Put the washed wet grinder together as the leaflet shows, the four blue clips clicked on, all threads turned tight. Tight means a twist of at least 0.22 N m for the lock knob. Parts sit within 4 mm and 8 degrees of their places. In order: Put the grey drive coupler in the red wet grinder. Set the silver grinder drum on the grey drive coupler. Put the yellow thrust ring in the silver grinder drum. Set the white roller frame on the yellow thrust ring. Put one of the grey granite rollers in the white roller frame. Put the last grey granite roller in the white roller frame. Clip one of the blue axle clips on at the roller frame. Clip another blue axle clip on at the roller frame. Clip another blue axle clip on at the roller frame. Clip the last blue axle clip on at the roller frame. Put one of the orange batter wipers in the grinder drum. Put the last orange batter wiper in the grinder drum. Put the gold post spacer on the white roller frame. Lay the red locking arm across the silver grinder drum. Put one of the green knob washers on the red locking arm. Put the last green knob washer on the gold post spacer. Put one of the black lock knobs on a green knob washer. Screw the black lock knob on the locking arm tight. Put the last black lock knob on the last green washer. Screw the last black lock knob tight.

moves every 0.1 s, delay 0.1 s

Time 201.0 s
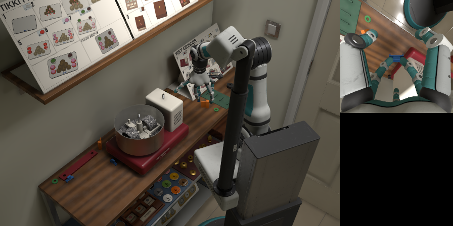C542 R538802619505600500413504451122t500426647i570477647m510511649r431595629l486494649e578691541

R462471480499487500500
R460478477500484500500
R460484475500483500500
R461487475499482500500
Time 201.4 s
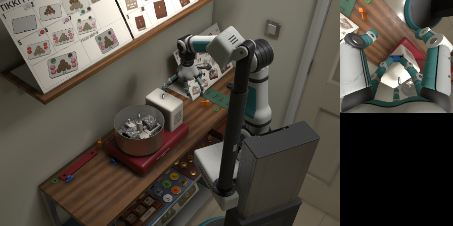C542 R524790613506600500422505437122t500426647i570477647m510511649r431595629l486494649e577690536

R464491476499482501500
R465493477499482501500
R466494477500481501500
R466495477500481501500
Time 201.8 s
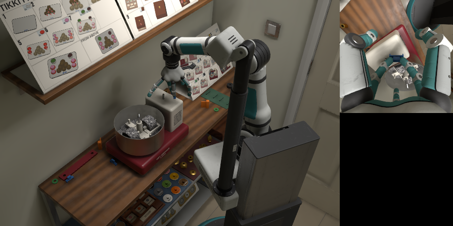C542 R504784601506600502445505417122t500426647i570477647m510511649r431595629l486494649e574691535

R465497476500482501500
R464499476499482500500
R461502475499482500500
R460507474500483501500
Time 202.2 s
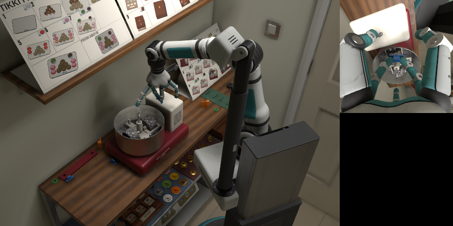C542 R488783590505600503471505404122t500426647i570477647m510511649r431595629l486494649e568692536

R466516476500487501500
R475523481500491501500
R486526490499495501500
R496526496499498501500
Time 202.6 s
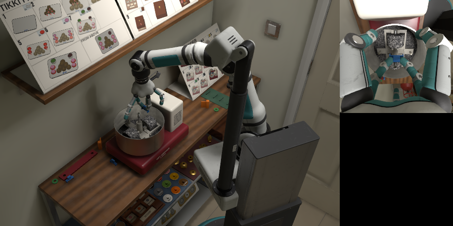C542 R473790580505600504491505400122t500426647i570477647m510511649r431595629l486494649e558695537

R501526499500499501500
R501524499
R501522498
R501518499
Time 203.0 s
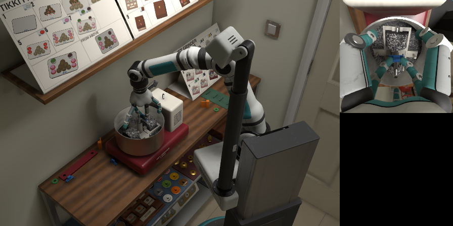C542 R471802579504600504494504400122t500426647i570477647m510511649r431595629l486494649e554697539

R501512499
R501507499
R501503499
hold
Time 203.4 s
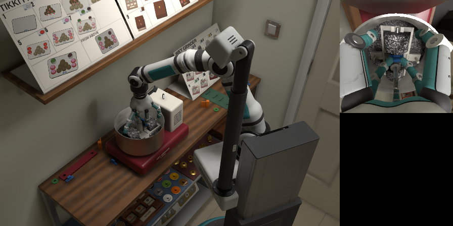C542 R471808579504600504494504400122t500426647i570477647m510511649r431595629l486494649e551698540

hold
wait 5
R500500499
R500501499
R500503500
